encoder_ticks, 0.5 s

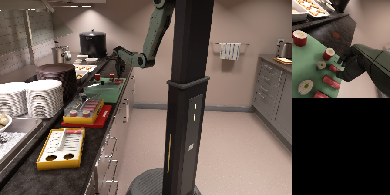R joints 6 18 79 -25 -69 43, 680 -132 948, 0 0 -100, 69 -72 0, 25, tips 20 34 149, 31 78 150, 8 78 150, -13 49 80. Torso joints 834. Base. Camera -826 1031 1510, 66 -65 -37, -70 -72 2
2120,2252,2949,1769,1262,2538,25,20,34,149,31,78,150,8,78,150,-13,49,80,834,0,0,2048

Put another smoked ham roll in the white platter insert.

2121,2252,2896,1762,1312,2556,25,20,34,149,31,79,150,8,78,150,-13,49,79,834,0,0,2048
